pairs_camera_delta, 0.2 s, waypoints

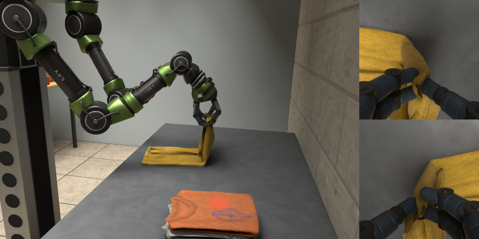R 105 13 1111, 15 95 28, -98 10 20, 1, tips 0 -9 144, 12 9 146, -12 9 146. L 110 -20 1236, 15 96 22, 99 -16 4, 0, tips 0 9 143, 12 -9 145, -12 -8 145. Base. Camera 1268, 1 -97 -26

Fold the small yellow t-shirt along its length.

R: position x=-28 y=-3 z=+0 rotation rx=-0.5 ry=+0.5 rz=-1.9 grip=-1 thumb thumb_x=+0 thumb_y=+1 thumb_z=+0 index index_x=+0 index_y=+0 index_z=+0 middle middle_x=+0 middle_y=-1 middle_z=+0 | L: position x=-27 y=-4 z=+0 rotation rx=+0.0 ry=+0.5 rz=-1.9 grip=-1 thumb thumb_x=+0 thumb_y=-5 thumb_z=-2 index index_x=+0 index_y=+4 index_z=-1 middle middle_x=+0 middle_y=+3 middle_z=-2 | base forward=+0 left=+0 turn_left=+0.0
